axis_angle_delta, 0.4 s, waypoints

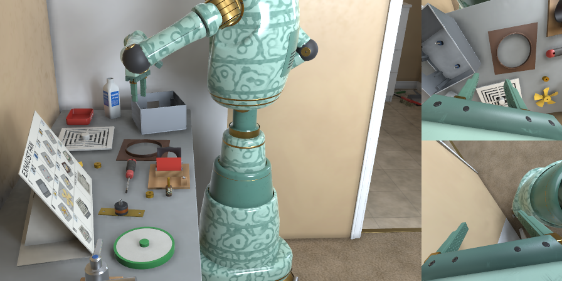R 12 -276 799, -29 -20 -94, -1 98 -21, 110. L 387 161 969, 0 -2 -100, 6 100 -2, 55. Base. Camera -426 1743 1579, 28 -87 -41, -95 -32 2

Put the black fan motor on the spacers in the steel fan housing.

right position: 0.0 0.0 0.0
left position: 0.6 14.7 -0.5; rotation: 0.02 -0.02 -1.00 16.4; gripper: 5.9
base: 0.0 0.0 0.0
